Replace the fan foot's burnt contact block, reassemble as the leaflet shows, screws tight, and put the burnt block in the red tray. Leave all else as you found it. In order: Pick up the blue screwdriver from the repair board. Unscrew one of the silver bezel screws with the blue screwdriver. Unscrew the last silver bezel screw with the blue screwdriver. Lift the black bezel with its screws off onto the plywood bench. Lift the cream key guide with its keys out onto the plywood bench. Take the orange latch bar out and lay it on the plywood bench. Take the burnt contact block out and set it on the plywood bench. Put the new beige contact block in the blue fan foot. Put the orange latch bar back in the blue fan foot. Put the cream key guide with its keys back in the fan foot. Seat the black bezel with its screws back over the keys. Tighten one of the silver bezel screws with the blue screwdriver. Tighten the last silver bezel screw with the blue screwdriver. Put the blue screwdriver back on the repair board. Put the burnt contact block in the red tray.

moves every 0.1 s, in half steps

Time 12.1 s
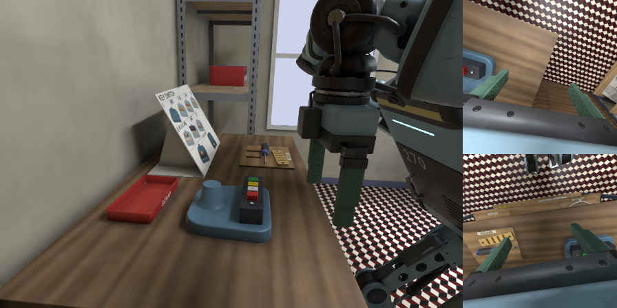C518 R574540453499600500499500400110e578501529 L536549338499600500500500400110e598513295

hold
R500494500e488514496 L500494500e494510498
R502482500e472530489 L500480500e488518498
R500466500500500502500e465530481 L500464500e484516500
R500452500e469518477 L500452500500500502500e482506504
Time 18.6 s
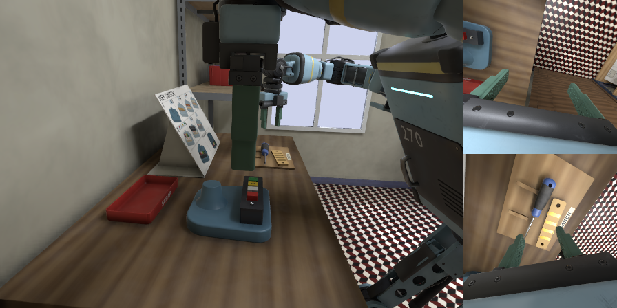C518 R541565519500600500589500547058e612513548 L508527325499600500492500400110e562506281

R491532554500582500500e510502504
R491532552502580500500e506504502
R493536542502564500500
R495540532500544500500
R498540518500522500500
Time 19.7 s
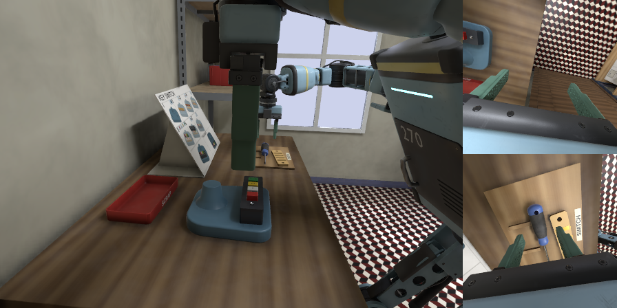C518 R539578531500600500599500489058e614515548 L508527325499600500492500400110e561506281

R493506472
R493522474
R498540486
R500550494
R500548498
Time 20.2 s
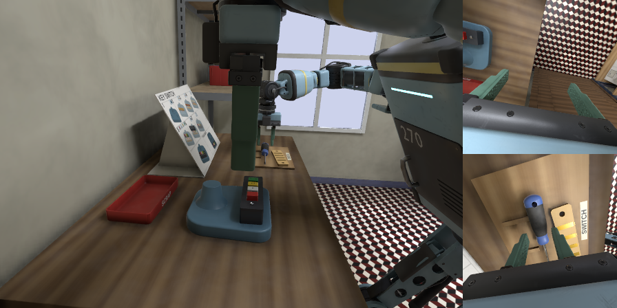C518 R538586526500600500599500490042e610516548 L508527325499600500492500400110e561506281

R500540500
R500528500
R500514500
hold
R500504500502500500460
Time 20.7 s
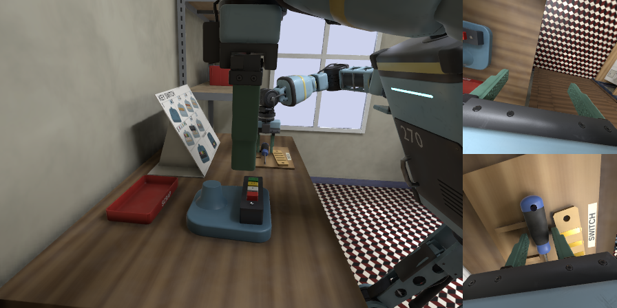C518 R538592526500600500599500490042e609518547 L508527325499600500492500400110e561506281

R500504500502500500460
R500504500500500502463
hold
hold
hold
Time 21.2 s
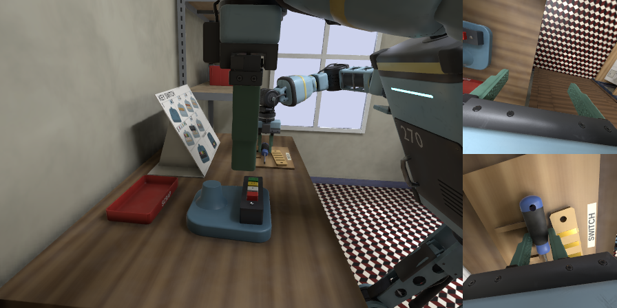C518 R538592526500600501599500489031e609518547 L508527325499600500492500400110e561506281

R500494500
R500484500
R498472502
R500464500
R500448498
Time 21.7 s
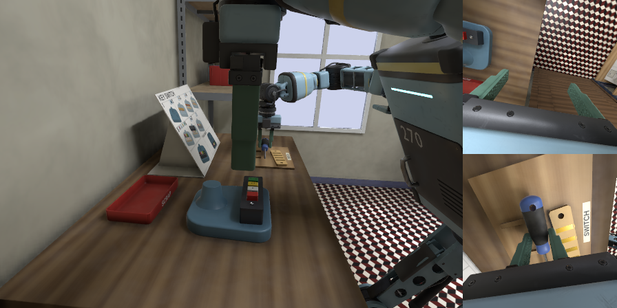C518 R538585526500600500599501489031e611517548 L508527325499600500492500400110e561506281

R500434496500498498500e504478502
R496424484498494500500
R493422470498486502500
R491438454494462506500
R488454440490438510500 L500500504500504500460
